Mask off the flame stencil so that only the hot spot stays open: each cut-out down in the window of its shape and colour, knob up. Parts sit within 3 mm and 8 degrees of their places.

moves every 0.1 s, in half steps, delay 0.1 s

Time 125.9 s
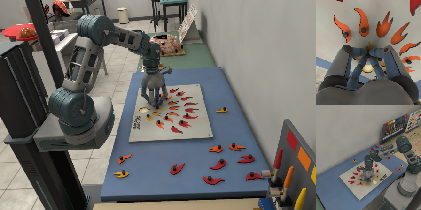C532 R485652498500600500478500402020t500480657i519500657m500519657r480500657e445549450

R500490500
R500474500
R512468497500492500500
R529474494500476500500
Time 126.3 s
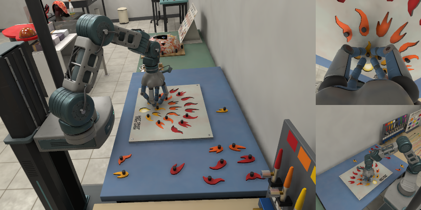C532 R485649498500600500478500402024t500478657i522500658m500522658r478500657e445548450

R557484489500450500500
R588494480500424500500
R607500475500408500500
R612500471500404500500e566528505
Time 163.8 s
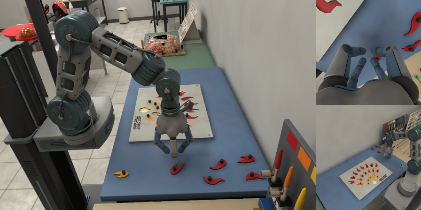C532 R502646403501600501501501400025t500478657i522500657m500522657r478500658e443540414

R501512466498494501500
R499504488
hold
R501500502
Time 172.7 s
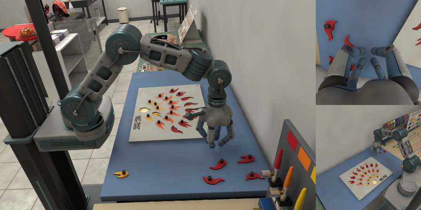C532 R540646407499600501534499594025t500478658i522500657m500522657r478500658e474555416

R517518441498460499500
R509512471499478498500
hold
R502502499498498499500
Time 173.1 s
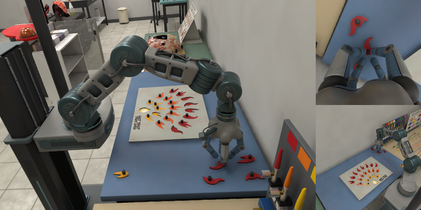C532 R543649399499600501515499599025t500478658i522500657m500522657r478500658e476560412

R501500502
hold
hold
R498514501t500505500i495500500m500495500r506500500
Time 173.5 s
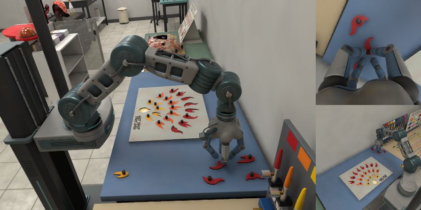C532 R543649399500600500515500599025t500478658i522500657m500522657r478500658e476559412

R498526499
R498524499t500506500
R500514500t500506500i495500500m500495500r506500500
R501506502t500506500i495500500m500495500r506500500
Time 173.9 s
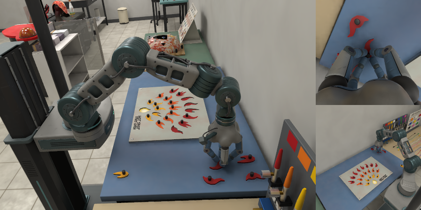C532 R542653399500600500515500599015t500484658i518500657m500518657r483500658e477561412

Rt500506500i495500500m500495500r506500500
R500500500t500502500i495500500m500497500r506500500
Rt500504498i496500498m500496498r505500497
Rt500508495i490500494m500489494r511500493
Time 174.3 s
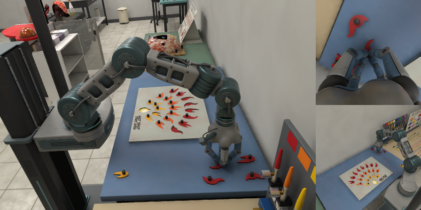C532 R542653399500600500515500599008t500488659i514500658m500515658r487500659e477561412

Rt500512493i484500490m500483490r517500489
Ri484500490m500483490
hold
hold
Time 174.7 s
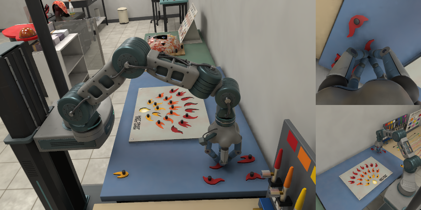C532 R542654399500600500515500599006t500489657i513500657m500514657r488500657e477561412

R500484500
R499468504500504500500
R495458520500518500500
R491458544500540500500
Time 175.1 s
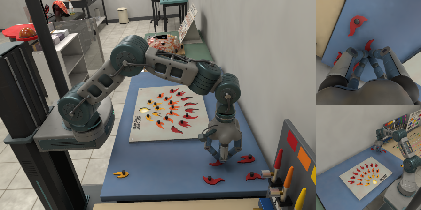C532 R542649399500600500518500598006t500489657i513500657m500514657r488500657e476559412

R486474576500570500500
R481490605500594500500
R476498618501606502500
R476500618501610502500
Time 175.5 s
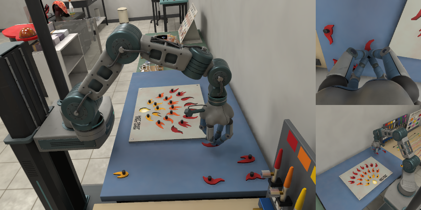C532 R539645417501600499567500574006t500489657i513500657m500514657r488500657e472553420

R476500618502610499500e488484547
R476500618502608499500
R476500617502608501500
R478500618501610502500
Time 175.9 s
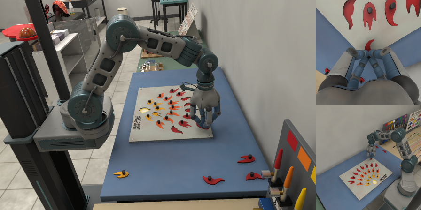C532 R534645443501600500600499502006t500489657i513500657m500514657r488500657e470548431

R478500618500610500500
R476500617500610500500
R476500617502610499500
R478500618502610499500e502502551
